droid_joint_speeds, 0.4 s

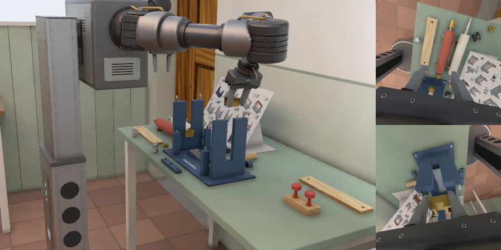R joints 87 63 -79 129 -74 12 71, 412 -272 289, 2 41 -91, -100 4 0, 42. L joints 124 49 -121 129 -74 14 74, 418 331 319, 0 0 -100, 100 -3 0, 54. Torso joints 839. Base. Camera -383 -1376 582, 47 84 -27, 88 -48 3

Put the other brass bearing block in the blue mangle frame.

[-0.17, -0.01, -0.05, -0.04, 0.09, -0.16, -0.10, 0.74, 0.00, 0.00, 0.00, 0.00, 0.00, 0.00, 0.00, 0.51, 0.000, 0.000, 0.000, 0.000]
